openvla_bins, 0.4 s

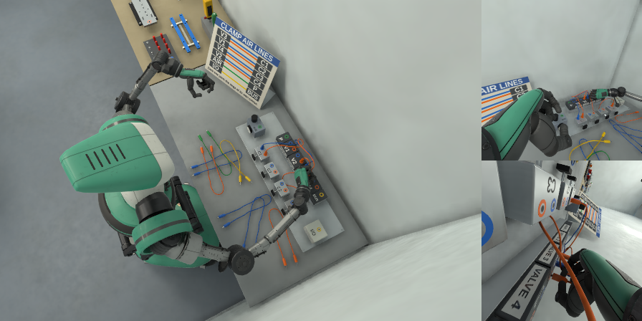R 325 47 1418, 74 -34 58, -57 -77 29, 0, tips 15 35 105, 19 56 108, 6 45 63, -10 43 55, -22 42 51. L -146 -271 1289, 38 82 44, -92 39 7, 13, tips 17 -27 107, 18 -66 108, 6 -43 75, -10 -40 66, -22 -39 60. Base. Camera 1425, 0 -37 -93

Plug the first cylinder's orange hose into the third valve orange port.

128 130 134 128 128 128 0 129 129 127 129 127 127 128 128 128 128 128 128 128 128 128 128 128 128 128 128 128 33 128 128 128 128 128 128 128 128 128 128 128 128 128 128 128 128 128 128
